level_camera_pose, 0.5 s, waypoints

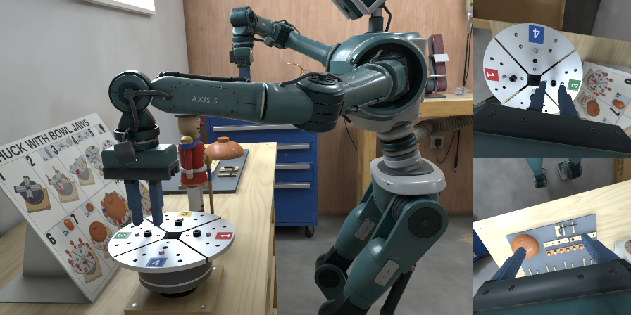R 22 120 1298, 0 100 0, -13 0 -99, 110. L -163 263 621, 0 100 0, -98 0 21, 25. Base. Camera 403, -1 26 97, 100 6 0
R506530574500600500487500401110 L459566405500600500402500521025 B500500500

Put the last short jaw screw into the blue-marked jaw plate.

L502563408500600500407500463025
